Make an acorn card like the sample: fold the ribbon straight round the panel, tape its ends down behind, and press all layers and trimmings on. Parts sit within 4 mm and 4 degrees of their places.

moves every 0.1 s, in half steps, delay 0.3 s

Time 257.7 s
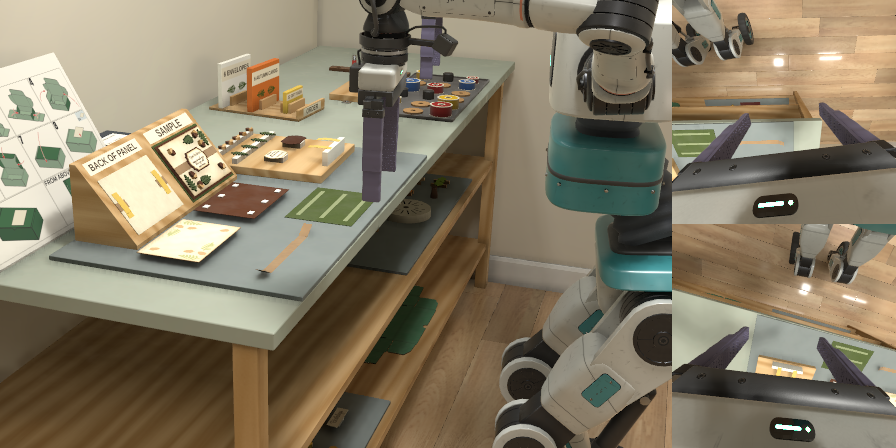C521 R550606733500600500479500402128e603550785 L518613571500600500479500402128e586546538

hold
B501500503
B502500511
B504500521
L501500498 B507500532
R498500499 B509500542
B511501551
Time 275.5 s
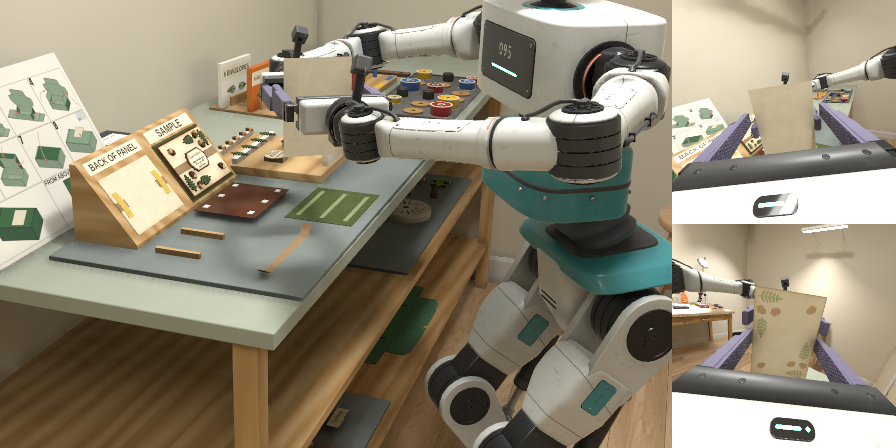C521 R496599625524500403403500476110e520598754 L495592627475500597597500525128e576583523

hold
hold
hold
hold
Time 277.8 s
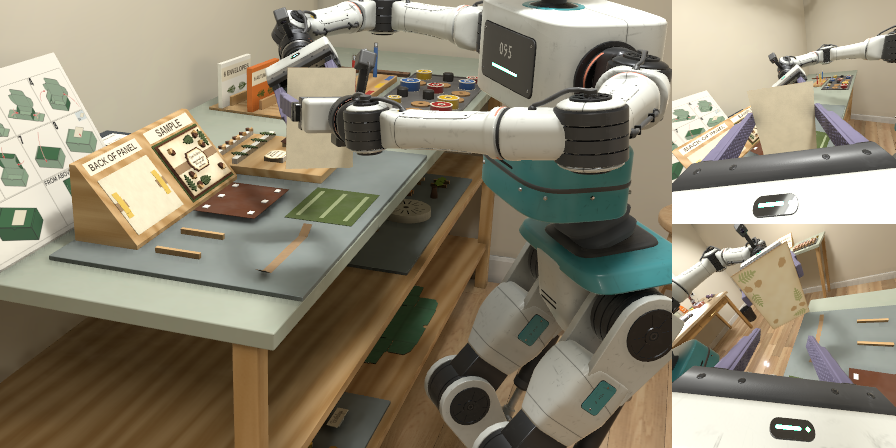C521 R496612648521548415417554510086e527582765 L496595625475510596597504524110e578579523

R514556545573566464460
R513556546571574472460e480428450
R511554546567578481460e479426439
R512552544563580489471
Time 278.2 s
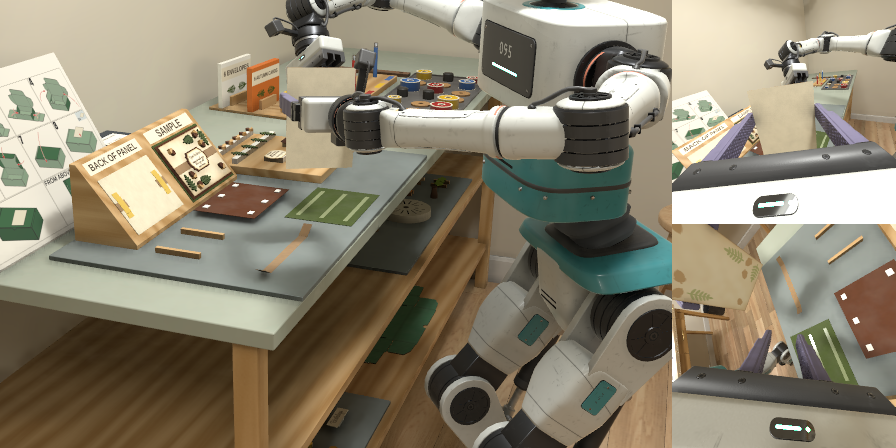C521 R499624658514581444454556569046e526568762 L496595625475511596597504525110e577579523

R512548539555574496500
R508534529541554502500
R505520518525534503500 L503512499488502501500e499478502
R503508508 L508544493462504504500e496444507
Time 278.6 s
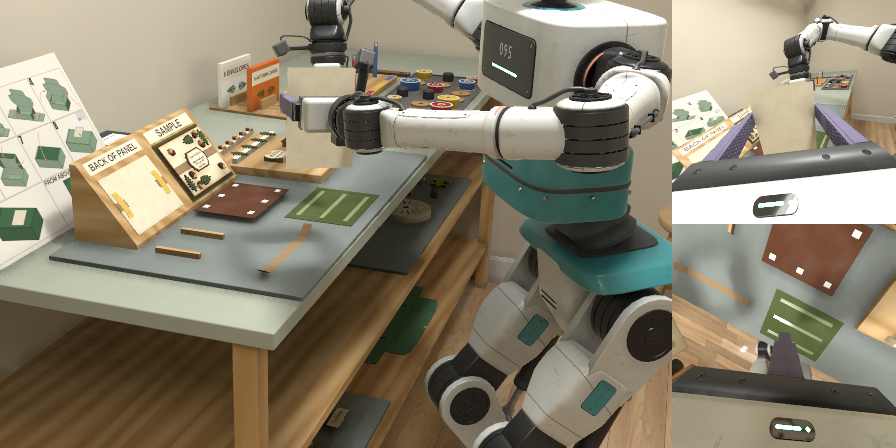C521 R501634666504598480504520598000e521553750 L496595625475510596597504525110e577579523

R502502501502504501500 L511572487437506505500
L512584484427508504500
L511586481425512503500
R500500500 L511586481426516502500
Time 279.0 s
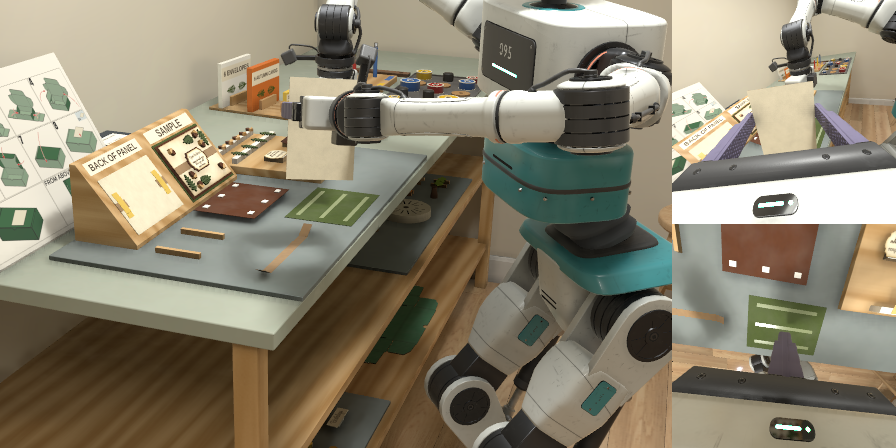C521 R502640671500600500531500595000e519547740 L497602624477528593597510521110e577574523

L511584481427518500500
L511584481428518498500
L511584481428520496500e437448594
L511584481430522493500e429474601
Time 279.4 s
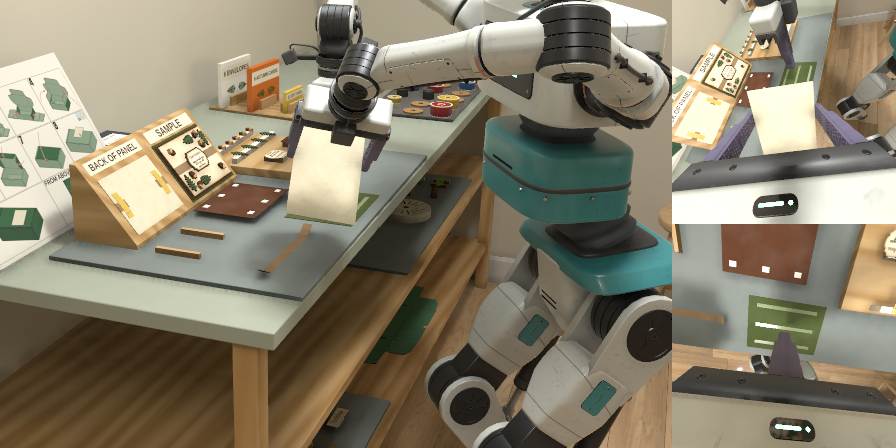C521 R502640671500600500531500595000e519547739 L500618621483568571598519505110e572554532

L511580483436522491500e430494602
L508572488448520492500e440508591
L506558492465514494500e455518565
L504538495484506497500e474522525
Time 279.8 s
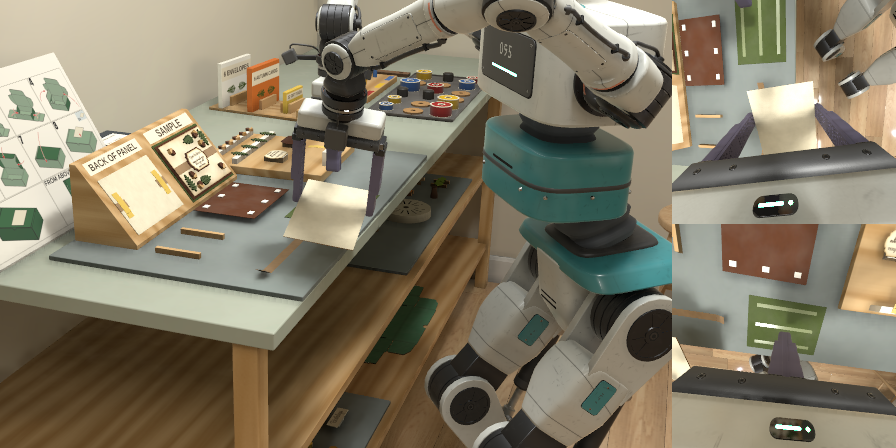C521 R502640671500600500531500595000e519547739 L502639616495597522597510478110e558542552

L503522499e488520501
Le495510496
hold
L500500500500500500500
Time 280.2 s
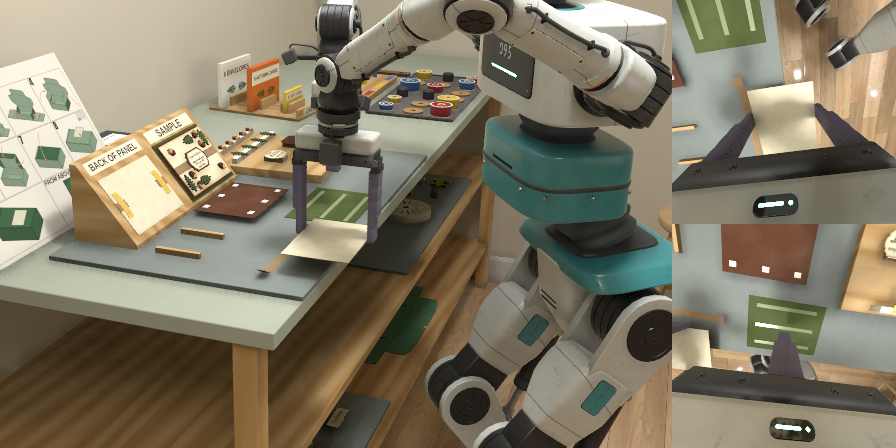C521 R502640671500600500531500595000e519547739 L504650614500600500595500469110e548545566

hold
hold
L483500507
L460502514
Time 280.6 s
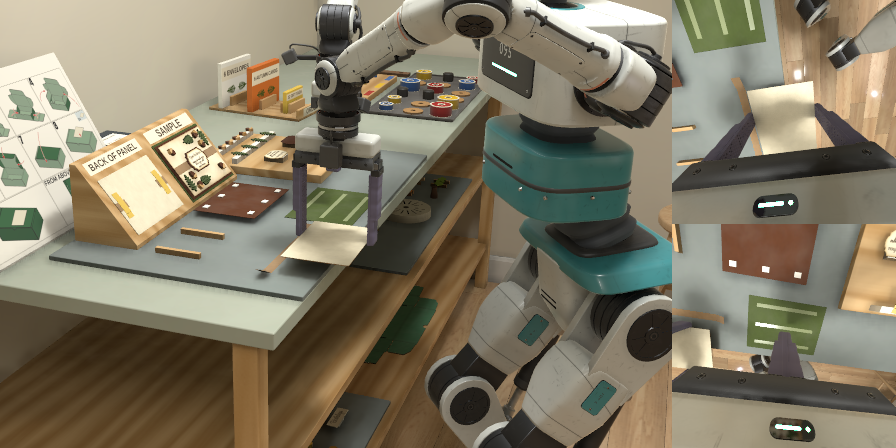C521 R502640671500600500531500595000e519547739 L504651614500600500595500469110e548546566

L431506522500502500500
L414512527
L434522521499502502500
L466532510
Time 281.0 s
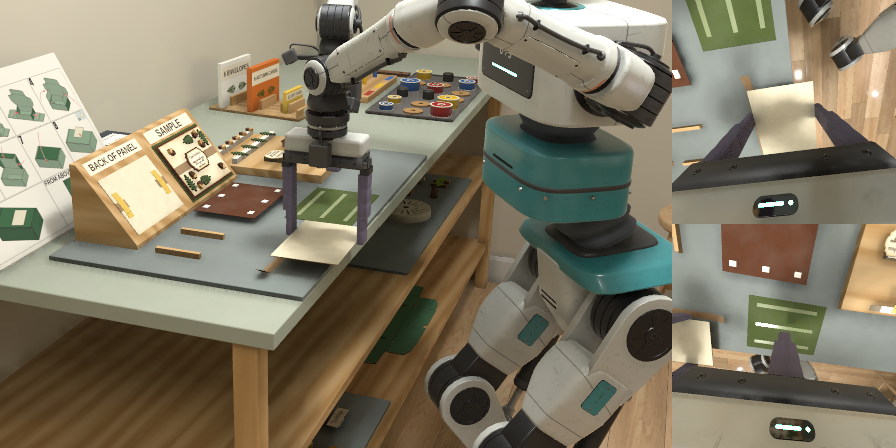C521 R502640671500600500531500595000e519547739 L498651616500600500595500469110e546549568

L486526502
L496516500
L500508500
hold
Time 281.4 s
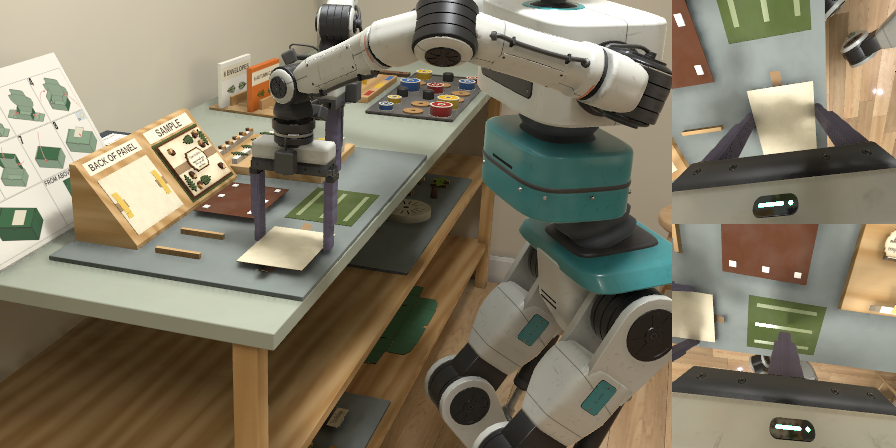C521 R502640671500600500531500595000e519547739 L486656620500600500595500468110e539558576

hold
hold
L503504499500500500510
L501504498500500500508
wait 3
L500504500
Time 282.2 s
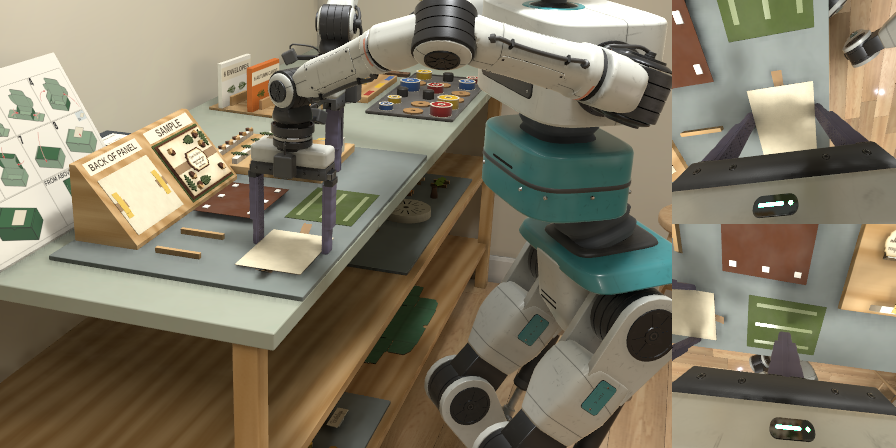C521 R502640671500600500531500595000e519547739 L485657620500600500595500468110e539560576

L500502500
L500492500
L501480498500498500460
L495466487500484500460
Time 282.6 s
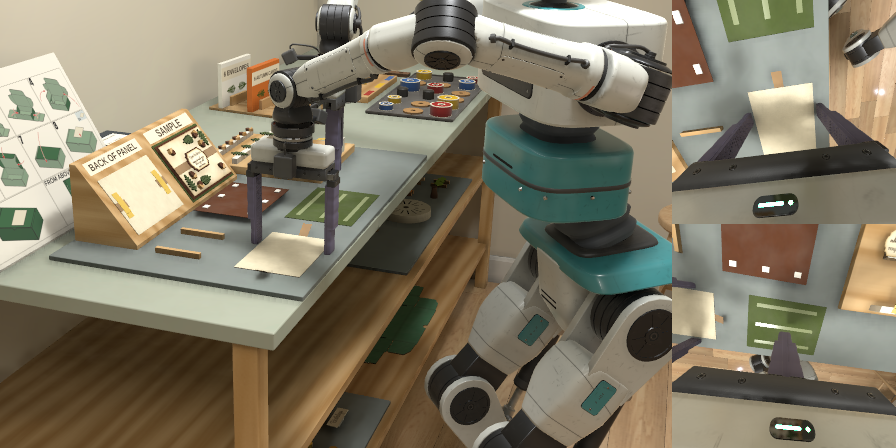C521 R502640671500600500531500595000e519547739 L485657620500600500595500468118e539560576

L491462469500464500460
L481472444500434500460
L473484422500408500460e509504464
L470490414500396500460e508518457
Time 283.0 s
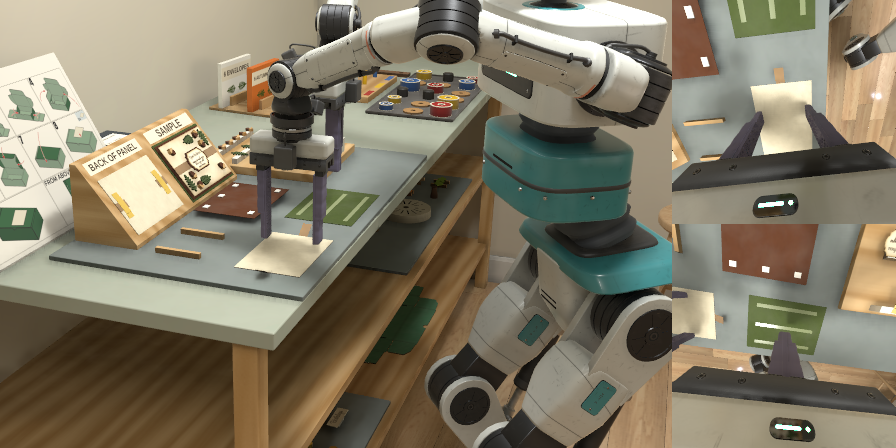C521 R502640671500600500531500595000e519547739 L485652618500600500597500476078e540557575

L470492412500394500460e507522459
L469490414500394500462e507518468
L471494417500398500500e504520473
L476500430500416500500e502522479
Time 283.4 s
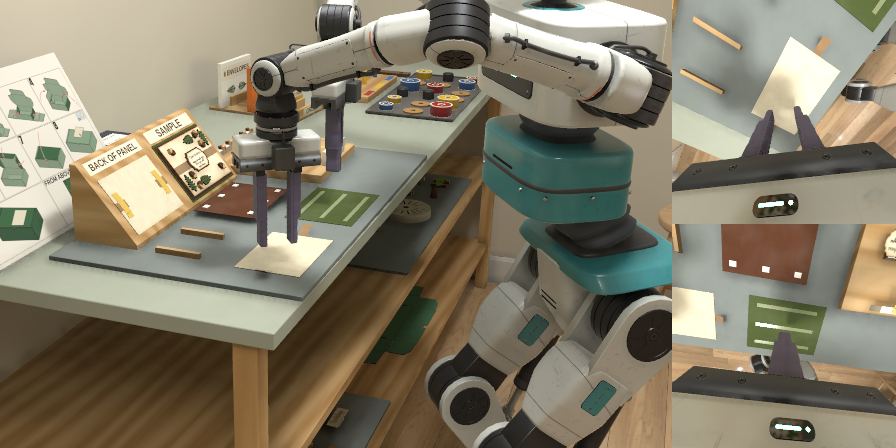C521 R502640671500600500531500595000e519547739 L479648601500600500590500544038e542557568

L484510450500438500500e499518488
L491516473497466501500e499512497
L496516494
L499510502
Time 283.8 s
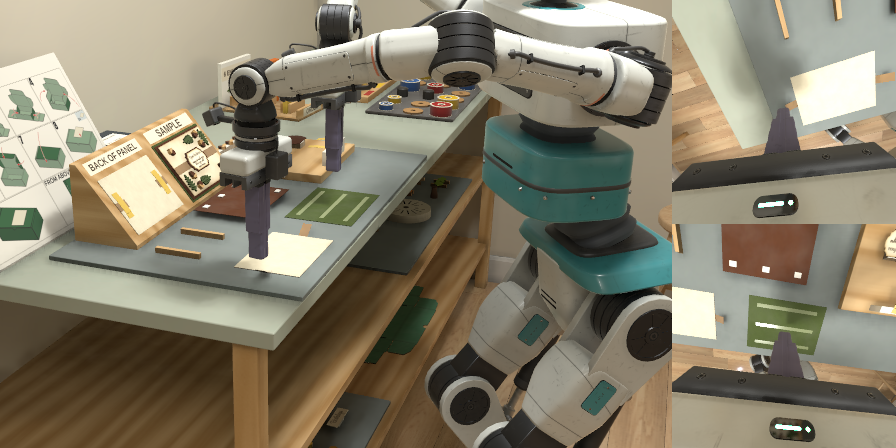C521 R502639671500600500531500595000e519547740 L473648585500600501541499591000e543562562

hold
L500500500
hold
hold
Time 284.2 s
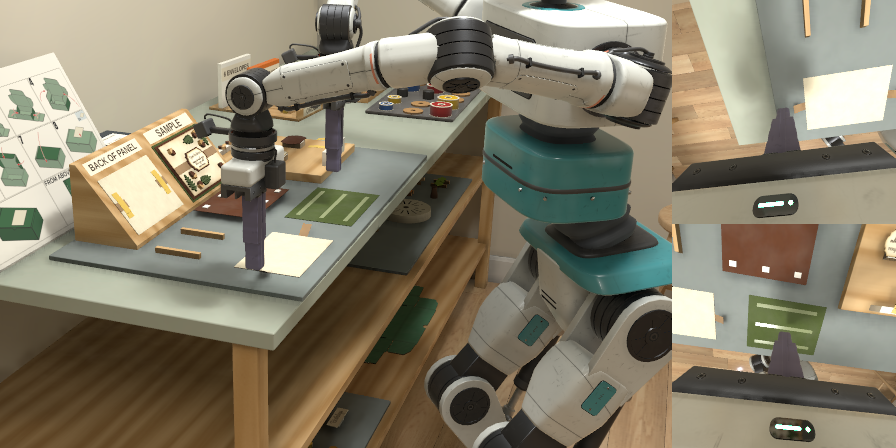C521 R502640671500600500531500595000e519547739 L473650583500600500532500595000e542564561

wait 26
R500498500
R500488500
R499482493
R489494463
R476514430
R469532403
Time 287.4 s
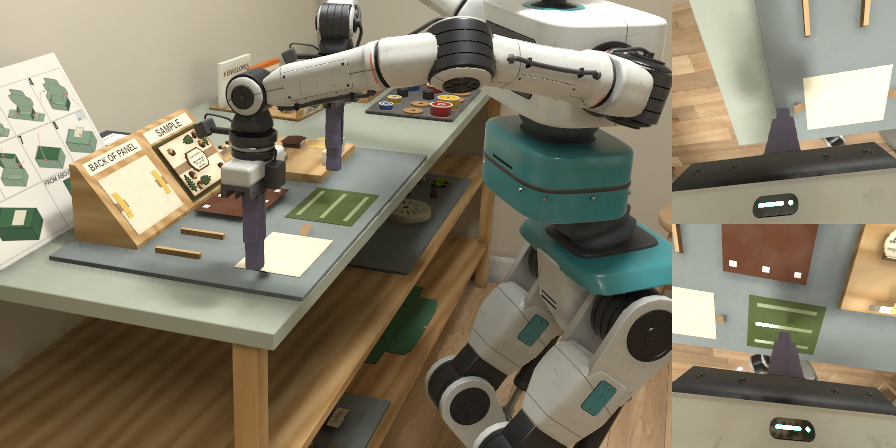C521 R502639671500600500531500595000e519547740 L473650583500600500533500595000e542564561

R467544395500502500500e463520389
R474544412
R482538442
R490530471
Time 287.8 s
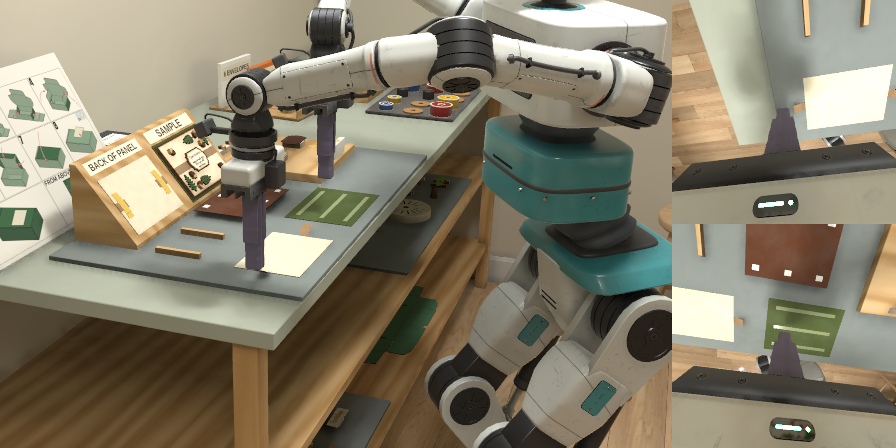C521 R498641657500600501531499595000e513548726 L473650582500600500533500595000e542564561

R497520492497500501500
R500510500
hold
hold
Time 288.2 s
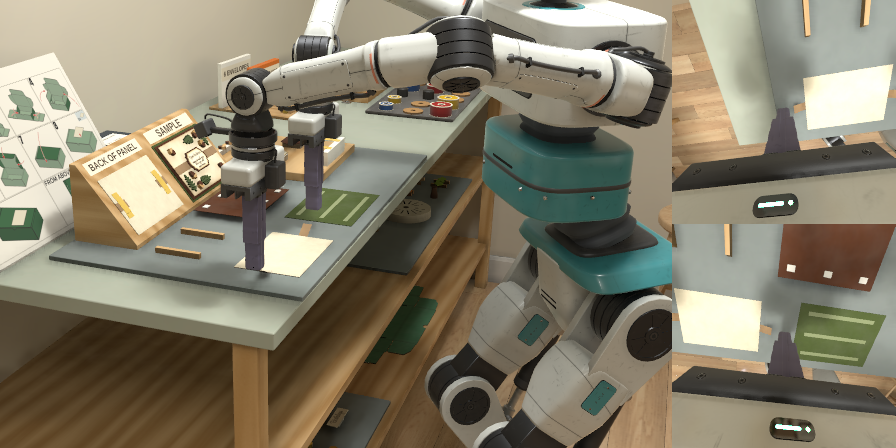C521 R494648644500600501532499595000e509553710 L473650582500600500533500595000e542564561

hold
R496512494 L502512501
R495524488 L501524503
R496526489 L500526504
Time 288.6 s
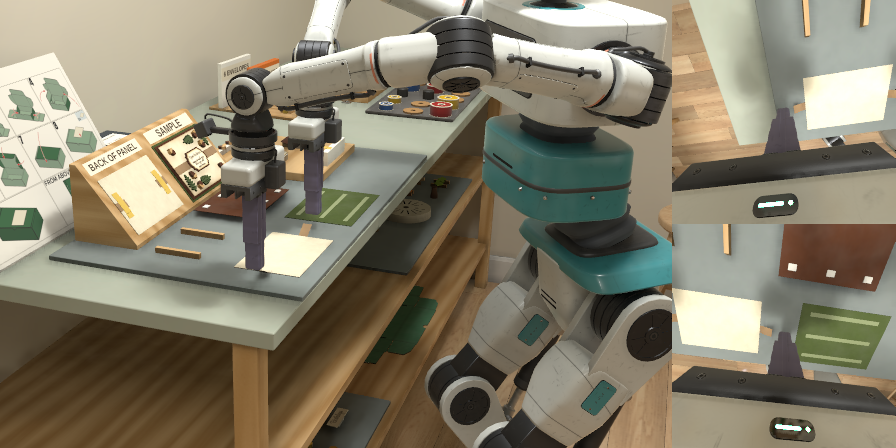C521 R494650643500600500532500595000e509553711 L473650583500600500533500595000e542564561

R496518494 L501518507
R497506492 L505508509
R495498487 L505500512502498501500
R495494487496500503500 L505494513504498500500
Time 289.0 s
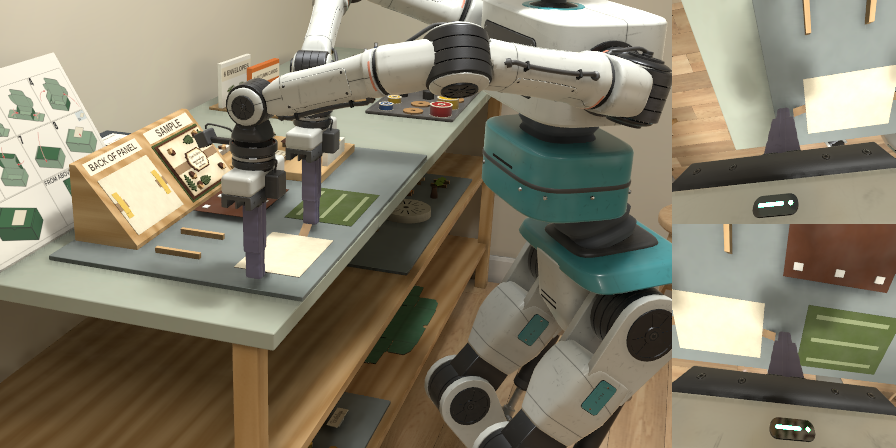C521 R493655641500600500532500595000e508556708 L473655583500600500533500595000e542566562

R495492487492500503500 L505490513508500497500
R494492484487500505500 L506492516513502495500
R494494481482500505500 L505496518517500493500
R494494481479500506500 L506496516519500494500
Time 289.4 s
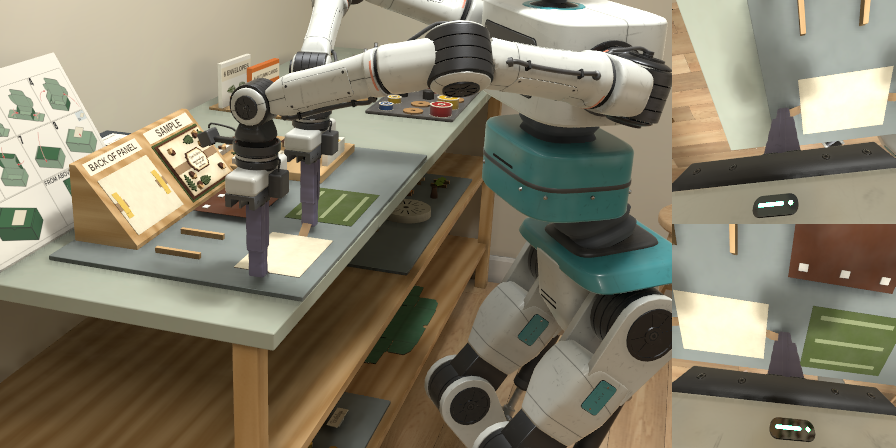C521 R492654639499600499532501595000e508556707 L474654585500600502532499595000e542565561

R494496481479500507500 L506496519521500493500
R494500479479500507500 L506500519521500493500
R494504481479500507500 L507504521521500493500
R492510480479500507500 L507510521521500493500
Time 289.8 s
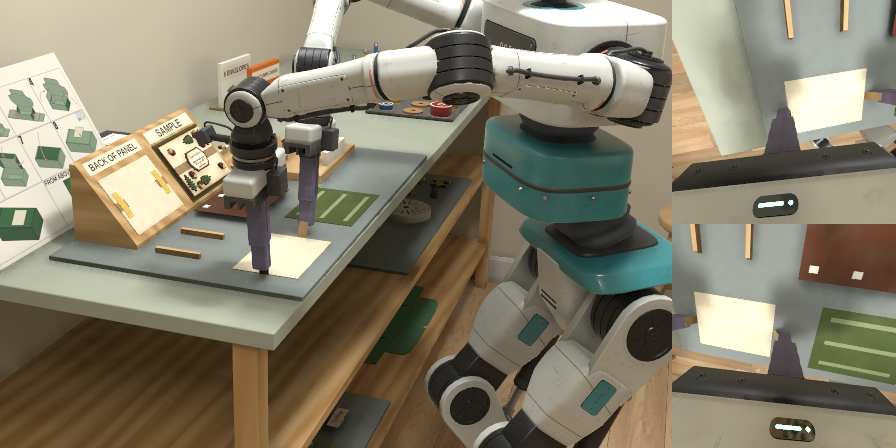C521 R491653635495599485532515594000e508556712 L475653589505599514532485594000e542568560

R493512479483500507500 L507512521518500495500
R493510479490500502500 L507510521510500498500
R494506479 L508506520
R495504482 L505504518
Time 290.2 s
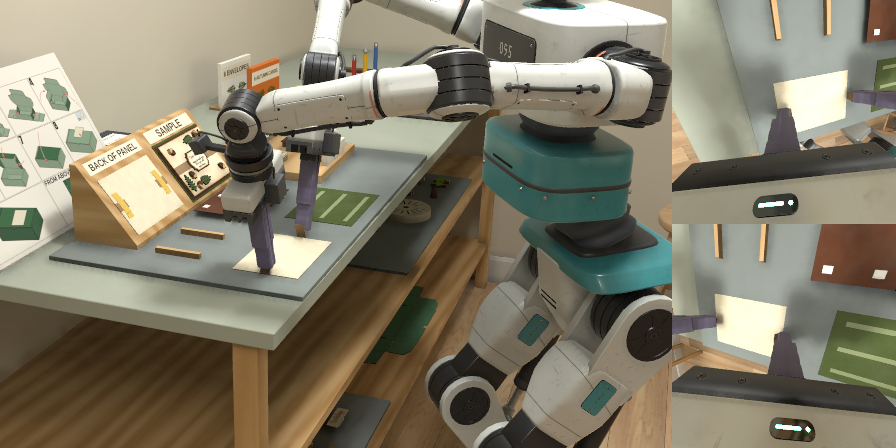C521 R489654631490595470531532590000e508558718 L477654594510595530530468590000e542574559

R495504487 L505504513
R495502491 L503502508
R497502496499500502500
hold
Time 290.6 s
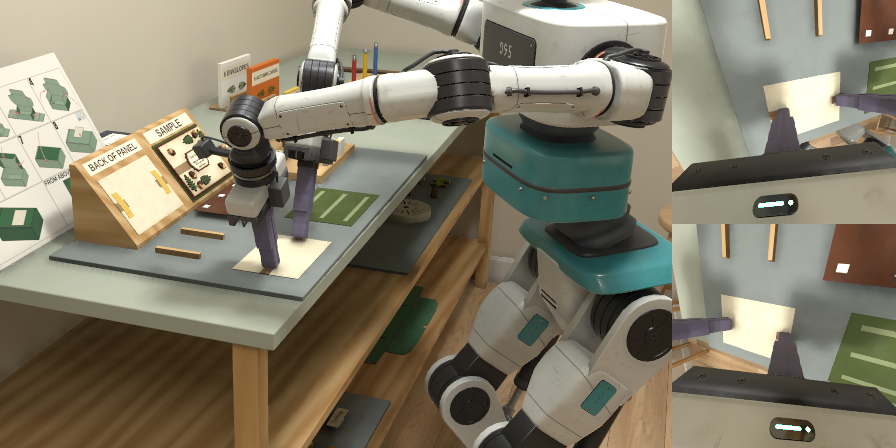C521 R488656627490594468530534589000e507560716 L478655598511594533530466589000e542575558

hold
R500492500 L500492500501500498500
R500484500 L500484500
R500476500 L500476500
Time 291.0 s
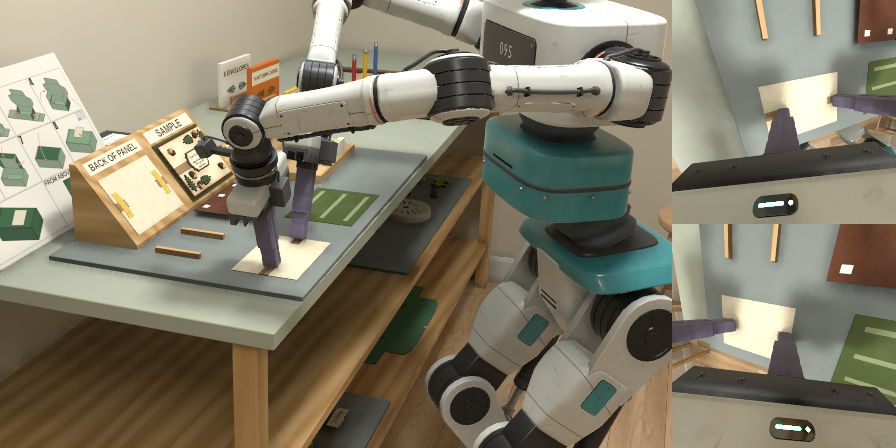C521 R487656626489594467530535589000e507560715 L478656599510594532530466589000e542575558

R501474507502500501529 L504472497
R502474537505500498500e511478528 L522464477495500502500
R505476572506498496500e517478557 L544454455492502503500
R507480604508498497500 L566444437489502504500
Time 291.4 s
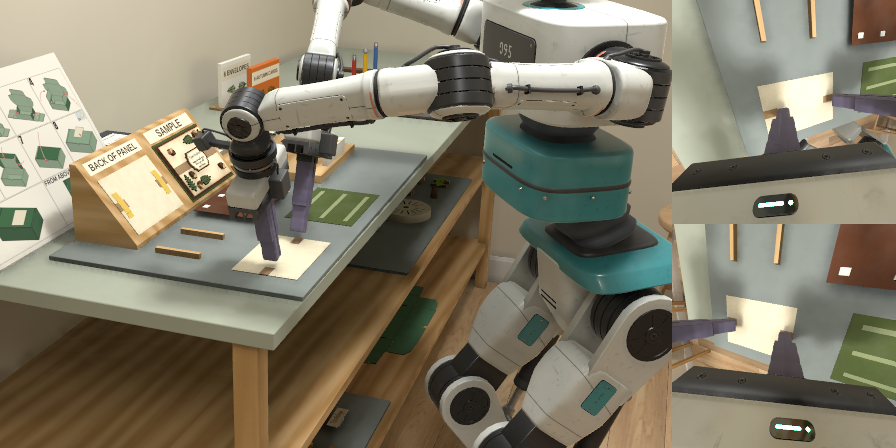C521 R488652626489594467530534589000e507559716 L478652599511594533530465589000e542573558

R508484622512500497500 L579442425487500505500e578430427
R508486631513500495500 L584442419485500504500e587438431
R508486631513498495500 L585442417485502504500e590450439
R509486631513498495500e544524597 L585442417486502502500e593462445
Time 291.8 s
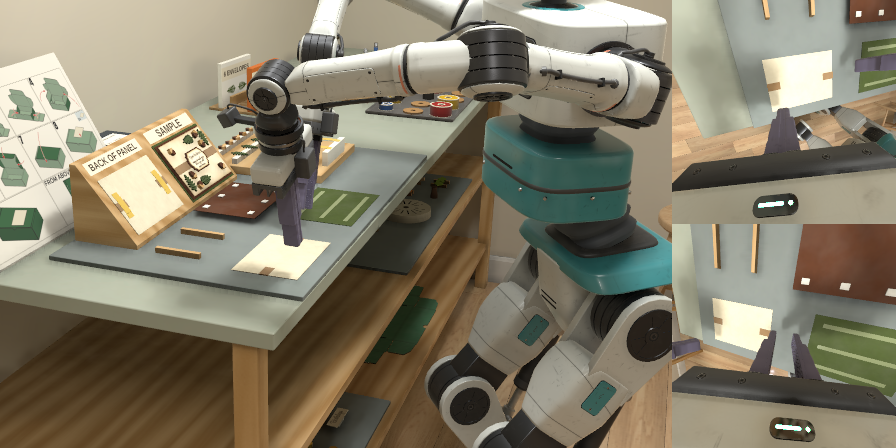C521 R489647644490596472530529591029e511554727 L489641588508596526532473591000e551564547

R509486631514498494500 L585440417486502502500
R507488632514498494500e555538589 L587442418485502504500
R507486632515500496500e559540580 L586442419485502504500e597502456
R507486632515500496500 L583444420484502501500e588520461
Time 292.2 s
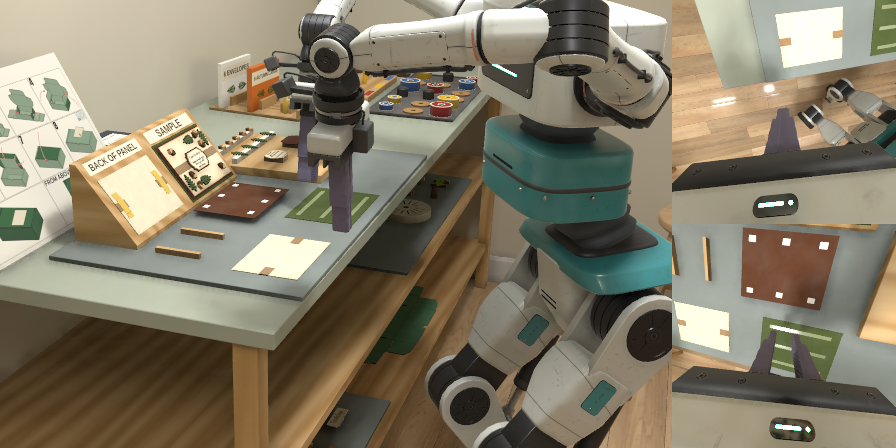C521 R491644672494598481530520593029e520556749 L508628570504599516533484593000e571552533

R508486631515498496500 L575446423486502502500e579522470
R507486632515498496500e562548555 L558460439488500501500
R507488628515500496500 L539474461492500498500
R504500602512500495500 L518488482
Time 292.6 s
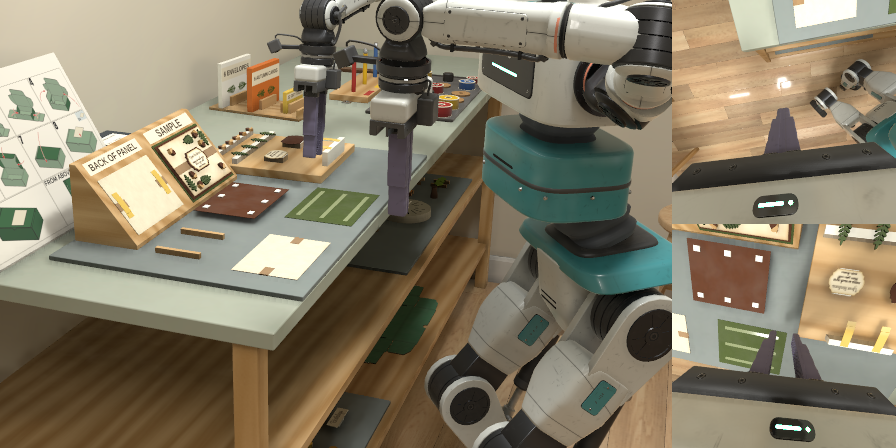C521 R492641701497599490530510595029e534564768 L526616553500600505535495594000e593553523

R502508568509500495500 L504496493
R500514536
R500516513
hold
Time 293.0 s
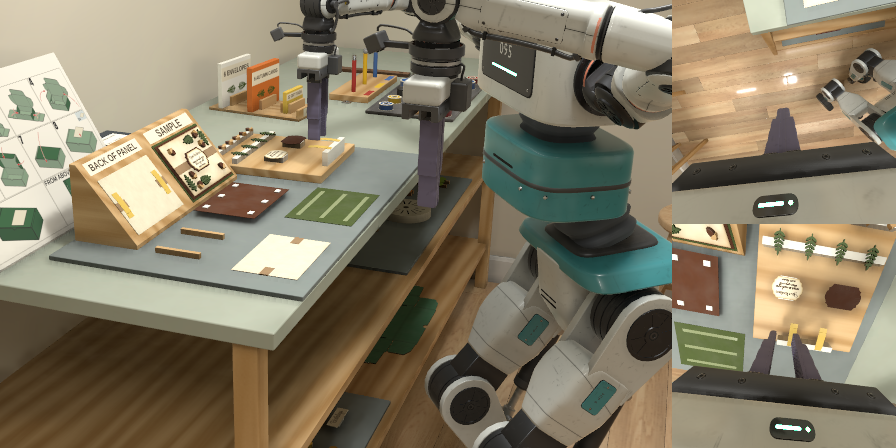C521 R494639724500600498529502596029e547573778 L533611546500600500535500594000e603555520

R500504500
hold
hold
R498512499
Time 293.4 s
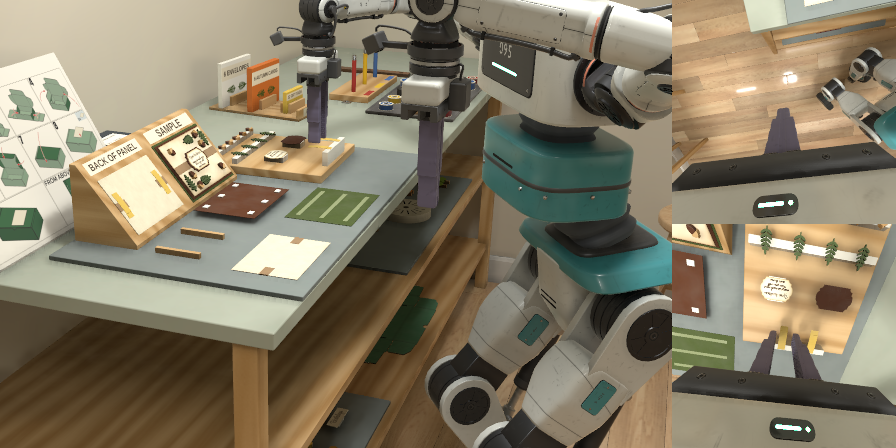C521 R494642728500600500529500596029e548575779 L533611546500600500535500594000e603555520

R498522499
R498520499
R498512499502500501482
hold
hold
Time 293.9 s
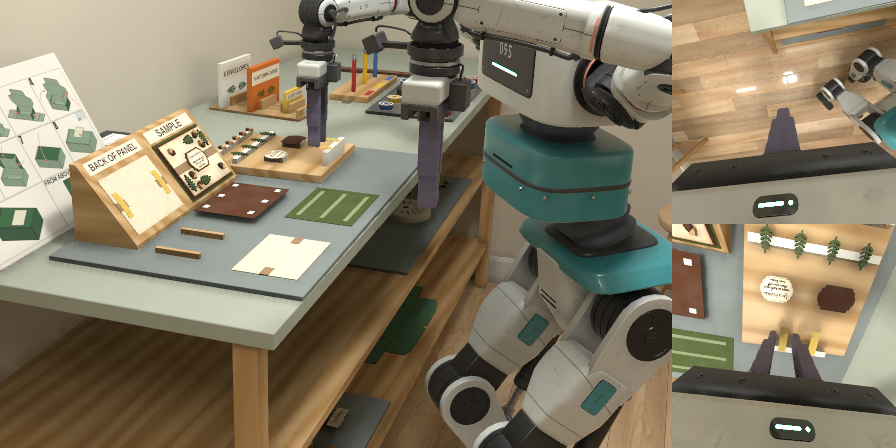C521 R494644727500600500529500596029e548575779 L533611546501600500535500594000e602555520

hold
hold
hold
hold
